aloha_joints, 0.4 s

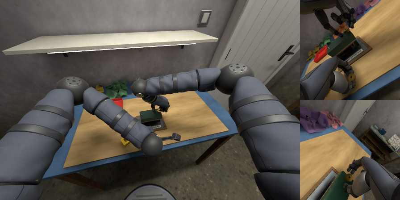R joints 100 11 -107 94 81 -107 151, 511 -69 116, 0 1 -100, 33 -94 0, 35, tips 15 22 124, 24 72 125, 6 72 125, -10 40 66, -21 39 60. L joints 94 5 -117 124 51 -92 137, 377 -9 28, 0 0 -100, -98 -18 0, 17, tips 15 -31 125, 24 -63 125, 6 -63 125, -10 -43 56, -22 -42 51. Torso joints 640. Base. Head -2 43. Camera 132 -3 557, 73 -2 -68, -3 -100 0
[1.633, 0.093, -2.041, 2.173, 0.882, -1.614, 2.383, 0.18, 0.015, -0.031, 0.125, 0.024, -0.063, 0.125, 0.006, -0.063, 0.125, -0.010, -0.043, 0.056, -0.022, -0.042, 0.051, 1.741, 0.189, -1.864, 1.640, 1.417, -1.867, 2.638, 0.37, 0.015, 0.022, 0.124, 0.024, 0.072, 0.125, 0.006, 0.072, 0.125, -0.010, 0.040, 0.066, -0.021, 0.039, 0.060, 0.640, 0.000, 0.000, 0.000, -0.033, 0.755]

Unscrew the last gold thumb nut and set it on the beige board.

[1.632, 0.093, -2.043, 2.172, 0.880, -1.614, 2.385, 0.02, 0.017, -0.046, 0.120, 0.022, -0.053, 0.122, 0.006, -0.057, 0.123, -0.011, -0.043, 0.056, -0.022, -0.042, 0.051, 1.765, 0.187, -1.885, 1.650, 1.442, -1.852, 2.644, 0.30, 0.015, 0.025, 0.124, 0.024, 0.068, 0.125, 0.006, 0.068, 0.125, -0.010, 0.040, 0.066, -0.021, 0.039, 0.059, 0.641, 0.000, 0.000, 0.000, -0.033, 0.755]
